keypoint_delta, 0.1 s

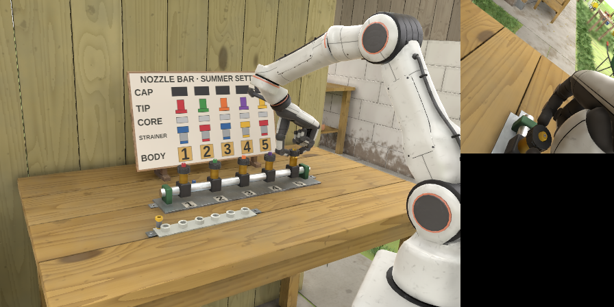R 232 376 1265, 3 100 0, 89 -3 46, 21, tips 24 37 155, 24 96 156, 9 64 89, -15 61 79, -31 60 72. Base. Camera 467, 1 29 96, 100 -5 0

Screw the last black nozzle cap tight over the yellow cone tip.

R502499499504500488490500519t500500500i500500500m500498510r501498506l500498505 B500500500
